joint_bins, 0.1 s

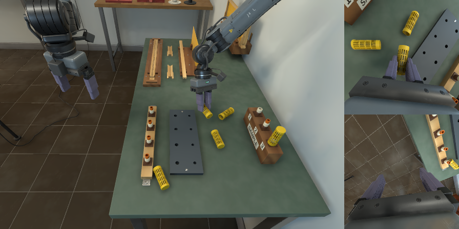R joints 11 -6 -41 99 8 -112 34, 391 36 221, 0 0 -100, 0 100 0, 94. L joints 11 74 -102 117 36 -53 -67, 162 402 63, 36 24 -90, 71 -70 10, 25. Torso joints 656. Base. Camera 732 436 576, -67 -20 -71, -31 95 3

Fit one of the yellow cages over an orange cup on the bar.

128 128 128 128 128 128 128 255 133 136 135 133 99 147 160 0 128 128 128 128
